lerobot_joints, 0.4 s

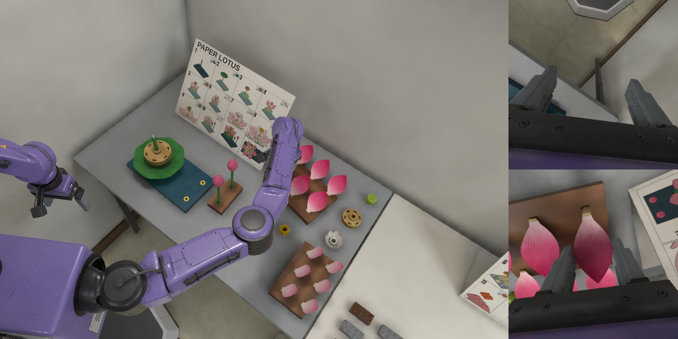R joints 94 63 77 57 -62 -91 65, 579 -577 85, 11 -10 -99, 68 73 0, 51. L joints 158 10 53 128 -16 -59 87, 300 20 179, 0 0 -100, 0 100 0, 94. Torso joints 646. Base. Camera -79 -472 1085, 53 0 -85, 11 -99 7
{"right_j1.pos": 94.2, "right_j2.pos": 62.7, "right_j3.pos": 77.1, "right_j4.pos": 57.1, "right_j5.pos": -61.7, "right_j6.pos": -91.3, "right_j7.pos": 65.1, "right_grip.pos": 54, "left_j1.pos": 157.8, "left_j2.pos": 10.0, "left_j3.pos": 52.9, "left_j4.pos": 128.1, "left_j5.pos": -15.6, "left_j6.pos": -58.6, "left_j7.pos": 86.6, "left_grip.pos": 100, "t1.pos": 645.9, "forward.pos": 0.0, "left.pos": 0.0, "turn_left.pos": 0.0}

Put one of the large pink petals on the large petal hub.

{"right_j1.pos": 103.1, "right_j2.pos": 62.8, "right_j3.pos": 77.5, "right_j4.pos": 75.4, "right_j5.pos": -59.7, "right_j6.pos": -103.9, "right_j7.pos": 92.9, "right_grip.pos": 53, "left_j1.pos": 157.6, "left_j2.pos": 9.8, "left_j3.pos": 52.7, "left_j4.pos": 128.2, "left_j5.pos": -16.0, "left_j6.pos": -58.1, "left_j7.pos": 86.5, "left_grip.pos": 100, "t1.pos": 648.4, "forward.pos": 0.0, "left.pos": 0.0, "turn_left.pos": 0.0}
